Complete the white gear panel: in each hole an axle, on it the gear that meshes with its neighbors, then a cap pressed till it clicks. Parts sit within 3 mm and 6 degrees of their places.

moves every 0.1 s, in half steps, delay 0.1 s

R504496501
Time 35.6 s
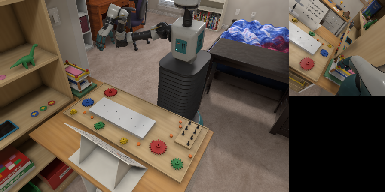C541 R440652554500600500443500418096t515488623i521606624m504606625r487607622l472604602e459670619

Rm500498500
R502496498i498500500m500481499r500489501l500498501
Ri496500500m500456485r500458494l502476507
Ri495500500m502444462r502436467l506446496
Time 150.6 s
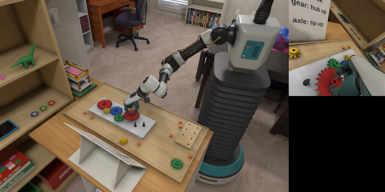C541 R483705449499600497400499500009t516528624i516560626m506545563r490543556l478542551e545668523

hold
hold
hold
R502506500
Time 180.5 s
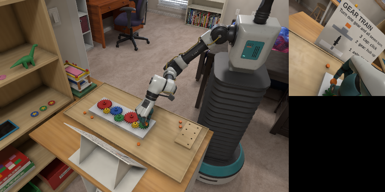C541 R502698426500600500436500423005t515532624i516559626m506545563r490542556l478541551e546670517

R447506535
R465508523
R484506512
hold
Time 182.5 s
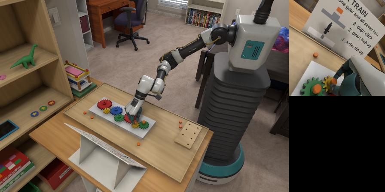C541 R489706434500600500435500424005t515532624i516559626m506545563r490542556l478542551e542664525

hold
hold
Rt501507498i501494498
Rt500499500i500499500
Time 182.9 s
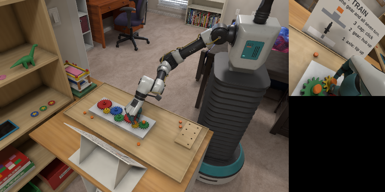C541 R489706434500600500435500424005t515532624i516560626m506545563r490542556l478542551e542664524

R504494501t500498500i500502500
R504492501t500496500i499504500
R512482502t500491500i499511499m500500502r500499502l500499501
R524472503m500497504r501497503l501497503
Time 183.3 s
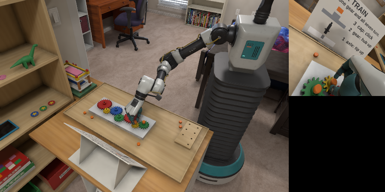C541 R490705434500600500435500424012t515527624i515564626m506545563r490542557l478541551e542663525

R550468505500502500500t500496500i500506500m500500505r500499506l501498505
R576474504m500500506r500499504
R600484506m500500506r500500503
R610490507500502498500t500501500m500500503r500500502l500501503
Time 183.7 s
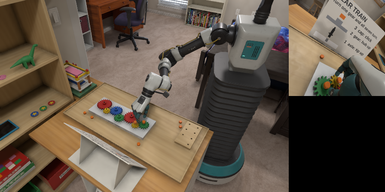C541 R503700434499600500434499425019t515523624i515571626m506544570r490540562l479539556e541662531

R616494508m500500502r500500502
R618496506500502500500m500500502r500500502l500500503
R618498506500502500500m500500502r500500502
R617502504500504498500m500500502r500500502
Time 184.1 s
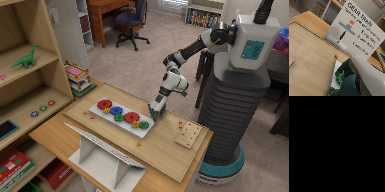C541 R524700436499600500433499426019t515523624i515571626m507543572r490540564l478540559e549670532

R615508504
R610514505
R596526505502502500500
R578538503
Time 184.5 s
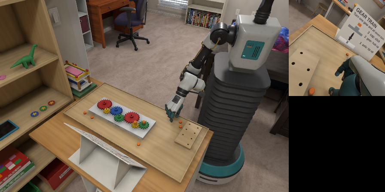C541 R548703436500600499431499428018t515523624i515571626m507543574r490540566l478539559e585693521

R550544501
R524540501
R506526501
hold
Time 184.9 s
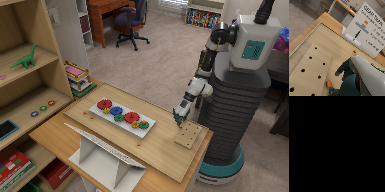C541 R554710437500600500431500428018t515523624i515571626m507543574r490540566l478539559e599696520

hold
hold
hold
hold
R500498498
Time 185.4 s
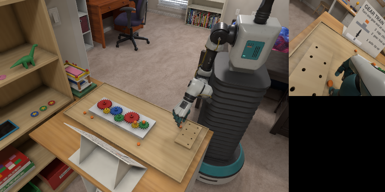C541 R554711437500600500431500428018t515523624i515571626m507543574r490540566l478539559e599696521

hold
hold
hold
R502518502t500505500i500494500
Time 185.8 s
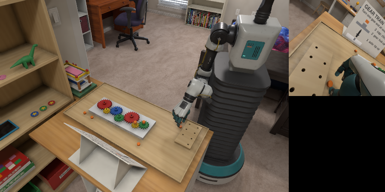C541 R554711436500600500431500428018t515523624i515571626m507543574r490540566l478539559e599696521

R502536502
R502536502t500505500i500493500
R500518500t500505500i500493500
R502506500t500504500i501493500
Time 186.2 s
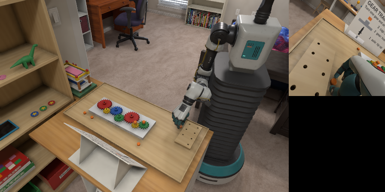C541 R554717437500600500431500428009t515529624i515563626m507543574r490540566l478539559e600696523

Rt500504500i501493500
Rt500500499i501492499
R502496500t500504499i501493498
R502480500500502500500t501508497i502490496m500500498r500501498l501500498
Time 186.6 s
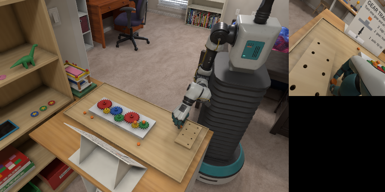C541 R554717437500600500431500428007t515529624i516559626m507543574r490540566l478539559e600696524

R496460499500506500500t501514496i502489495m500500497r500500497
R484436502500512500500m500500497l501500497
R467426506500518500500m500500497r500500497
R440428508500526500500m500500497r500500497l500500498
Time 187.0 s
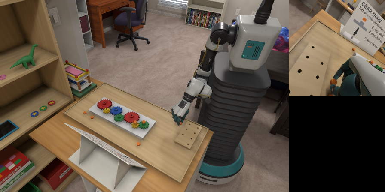C541 R552709437500600500427500432005t515531624i516558625m507544571r490540563l479539557e598696521

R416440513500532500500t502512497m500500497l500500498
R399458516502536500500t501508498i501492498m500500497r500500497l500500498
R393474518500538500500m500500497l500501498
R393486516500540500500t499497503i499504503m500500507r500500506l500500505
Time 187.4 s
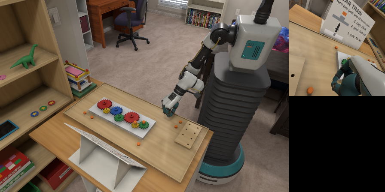C541 R531698441500600500412500453000t515539622i517551623m507544567r490540559l479540554e568686523

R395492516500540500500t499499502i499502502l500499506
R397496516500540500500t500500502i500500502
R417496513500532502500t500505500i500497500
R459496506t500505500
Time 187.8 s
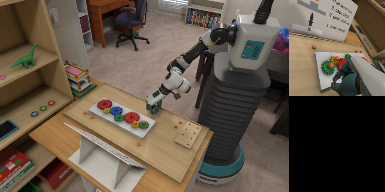C541 R512698444501600500403501476000t515538625i516553626m507544574r490540566l479539560e555677525

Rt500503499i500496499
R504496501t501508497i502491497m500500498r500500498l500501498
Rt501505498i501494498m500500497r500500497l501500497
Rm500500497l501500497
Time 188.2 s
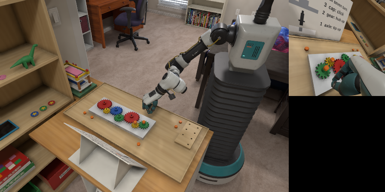C541 R510698445500600500402500480000t515540624i517551625m507544574r490540565l478539559e552675525

R508496499t500504499i500496499
R521490497500496500500t500497500i499504500m499500500l500500501
R542486492500492500500t500487500i499515501m500500502r500500502
R566486487500486500500t500484500i498519500m500500503l500500502
